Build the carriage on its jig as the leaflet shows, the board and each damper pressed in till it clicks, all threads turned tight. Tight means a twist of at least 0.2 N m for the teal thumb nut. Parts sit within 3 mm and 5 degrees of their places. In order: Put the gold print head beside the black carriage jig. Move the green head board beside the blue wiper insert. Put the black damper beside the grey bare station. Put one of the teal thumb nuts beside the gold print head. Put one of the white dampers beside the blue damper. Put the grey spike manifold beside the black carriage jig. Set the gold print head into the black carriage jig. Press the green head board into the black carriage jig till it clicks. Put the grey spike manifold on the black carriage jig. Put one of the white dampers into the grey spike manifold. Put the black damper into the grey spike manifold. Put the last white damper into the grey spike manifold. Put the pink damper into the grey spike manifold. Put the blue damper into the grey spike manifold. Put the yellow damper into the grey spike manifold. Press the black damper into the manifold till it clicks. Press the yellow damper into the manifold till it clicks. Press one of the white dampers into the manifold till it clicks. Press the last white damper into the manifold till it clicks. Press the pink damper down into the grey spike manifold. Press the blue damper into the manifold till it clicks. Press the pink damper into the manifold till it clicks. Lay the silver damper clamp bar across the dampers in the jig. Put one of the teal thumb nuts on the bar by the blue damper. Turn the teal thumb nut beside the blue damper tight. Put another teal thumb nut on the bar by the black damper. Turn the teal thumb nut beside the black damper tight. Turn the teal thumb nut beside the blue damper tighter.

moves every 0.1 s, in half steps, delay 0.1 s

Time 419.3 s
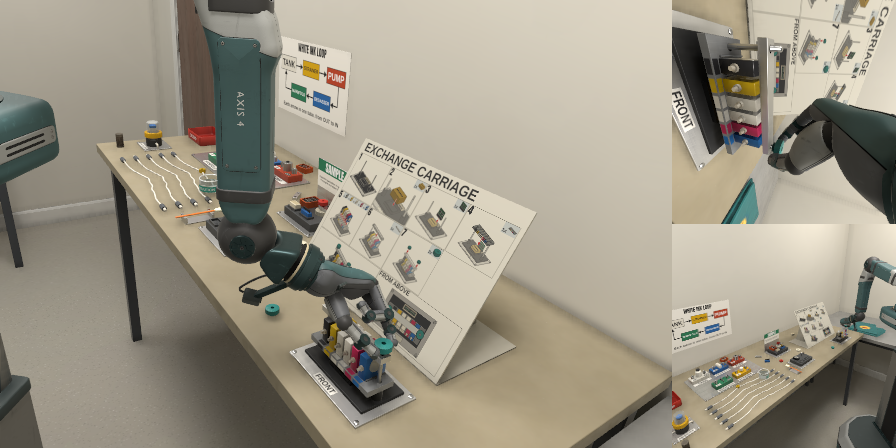C526 R523614392551568448574496567012t515528624i515565626m506545563e466490398

R514492489549544535500t500494500i500503499
R516494492546546535500t500489500i500511499m500501503
R513496494544548536500t500492500i500512499m500500506
R511500495542550535500i500507500
R510502494538554533500m500500506
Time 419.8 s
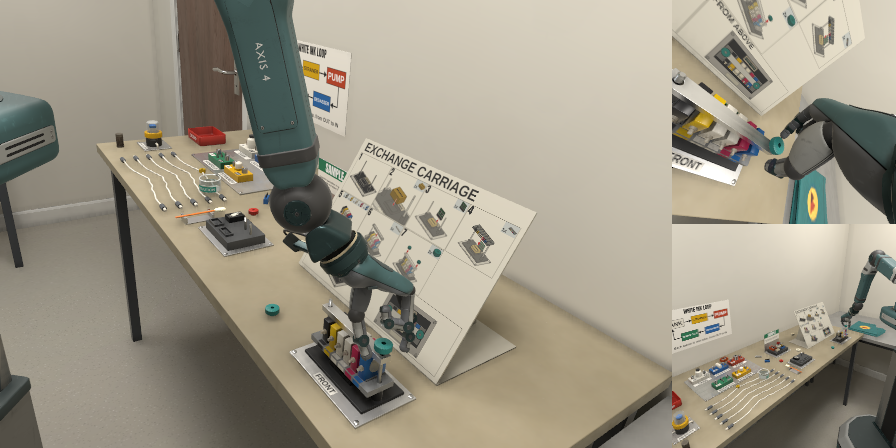C526 R525613390507596473596502529028t515518624i515577625m506545567e462480394

R512506492536556534500m500499505
R516506495530554533500i500499500m500499505
R519504507517532520500
R517502520506508506500
R520500523500496500500
